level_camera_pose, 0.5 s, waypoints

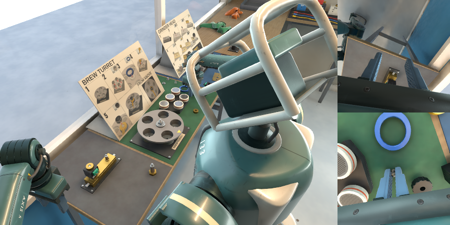R 126 744 1011, 0 100 0, 74 0 67, 9. L -299 584 303, -1 100 1, -95 -1 30, 48. Base. Camera 761, 0 66 75, 100 0 0
R531686503500600500574500567009 L425646326499600501405499530048 B500500500

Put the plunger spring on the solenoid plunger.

R530668502500600500574500567008
